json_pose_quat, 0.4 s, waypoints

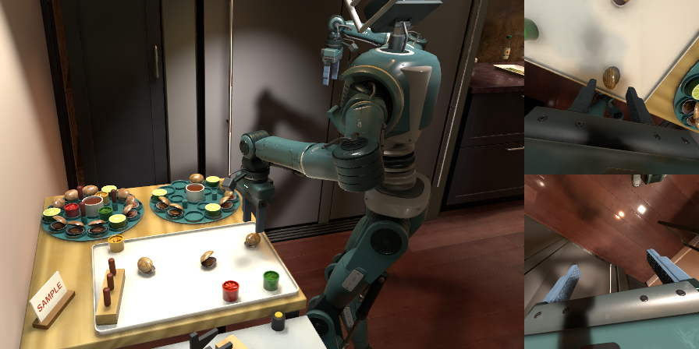R 324 -451 258, 0 0 -100, 0 100 0, 110. L 247 403 74, -1 1 -100, 84 -55 -1, 50. Base. Camera -159 1307 671, 36 -83 -42, -91 -41 4
{"right": {"position": [0.324, -0.451, 0.258], "rotation": [0.000, 0.000, 1.000, 0.000], "gripper": 0.110}, "left": {"position": [0.247, 0.403, 0.074], "rotation": [0.005, -0.879, -0.476, 0.002], "gripper": 0.050}, "base": [0.000, 0.000, 0.000]}

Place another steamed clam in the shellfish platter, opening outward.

{"left": {"position": [0.247, 0.405, 0.023], "rotation": [0.005, -0.852, -0.524, 0.003]}}
